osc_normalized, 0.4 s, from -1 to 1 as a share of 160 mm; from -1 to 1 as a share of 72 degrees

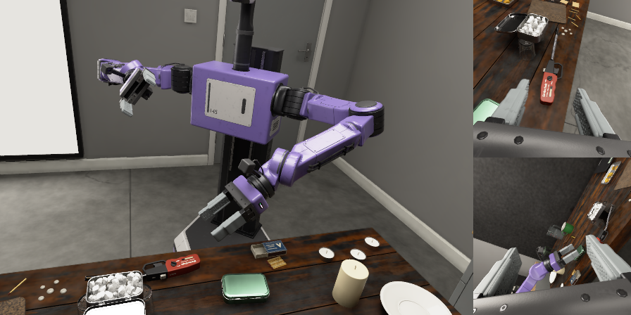R 526 -83 300, 72 69 -5, 37 -45 -81, 94. L 672 237 108, 66 -51 -56, -62 -79 -1, 65. Camera 1187 487 553, -83 -34 -43, -42 90 10

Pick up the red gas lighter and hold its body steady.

[0.002, 0.033, -0.027, 0.027, 0.069, -0.033, -1.00, 0.054, -0.028, -0.117, 0.003, 0.010, -0.003, -0.38]
